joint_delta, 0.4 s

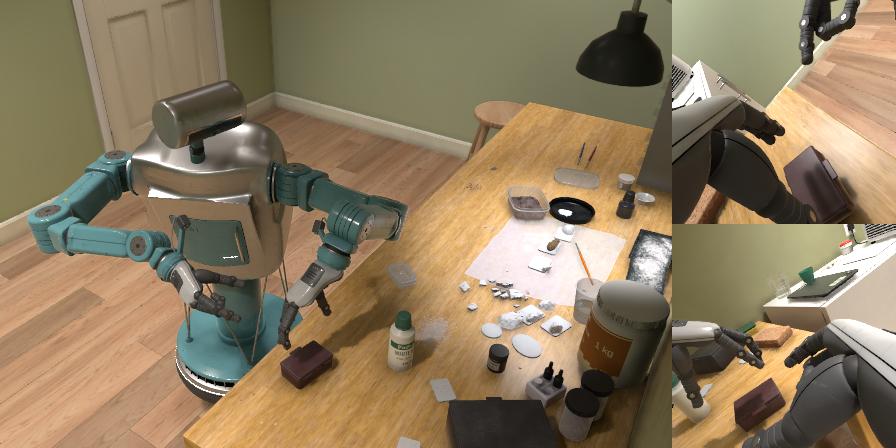R joints 115 7 -83 85 -123 30 -67, 620 213 126, -15 92 -37, 99 16 0, 58, tips 15 -3 124, 15 96 125, 6 44 74. L joints 119 58 -66 78 97 -84 -14, 648 354 105, 0 0 -100, -80 59 0, 96, tips 15 11 123, 21 -104 125, 4 -105 126. Torso joints 69. Camera 1485 517 901, -83 -10 -55, -13 99 1

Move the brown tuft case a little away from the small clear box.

R512502508512507515507499t500500500i500500500m500500500 L534502502504509466515499t500501500i500498500m500500500
